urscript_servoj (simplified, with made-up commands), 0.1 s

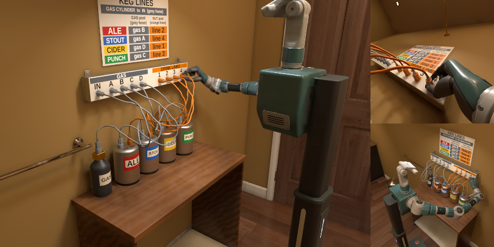R joints 68 35 -64 45 12 67 55, 722 -135 450, 53 84 -12, -16 24 96, 3, tips 20 35 123, 16 61 125, 7 45 62, -10 44 55, -22 42 50. Torso joints 785. Base. Camera -443 1031 727, 67 -67 -32, -71 -71 1
servoj([1.1899, 0.6124, -1.1256, 0.7898, 0.2123, 1.1676, 0.9521])
rq_move(248)
set_thumb([0.020, 0.035, 0.123])
set_index([0.016, 0.061, 0.125])
set_middle([0.007, 0.045, 0.062])
set_ring([-0.010, 0.044, 0.055])
set_little([-0.022, 0.042, 0.050])
set_torso([0.785])
set_base([0.000, 0.000, 0.0000])

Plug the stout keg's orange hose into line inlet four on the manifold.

servoj([1.1987, 0.5910, -1.1303, 0.7522, 0.2081, 1.1641, 0.9539])
rq_move(255)
set_thumb([0.020, 0.073, 0.103])
set_index([0.023, 0.023, 0.103])
set_middle([0.006, 0.045, 0.062])
set_little([-0.021, 0.041, 0.051])
set_base([0.000, 0.000, 0.0006])
